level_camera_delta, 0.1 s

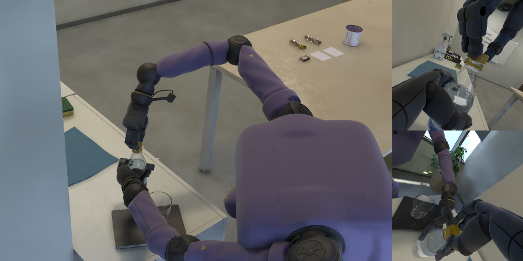R -99 919 1245, -2 100 1, -35 1 -94, 22, tips 18 21 106, 26 59 107, 7 59 107. L -95 1026 1253, 41 42 81, 89 2 -46, 48, tips 16 -7 105, 26 -70 107, 7 -70 107. Camera 1144, 5 57 82, 100 -8 0

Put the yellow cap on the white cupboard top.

R502503500501453498485t503534485i500474488m500485495 L500500500500500499485t501468494i500526491m500516497
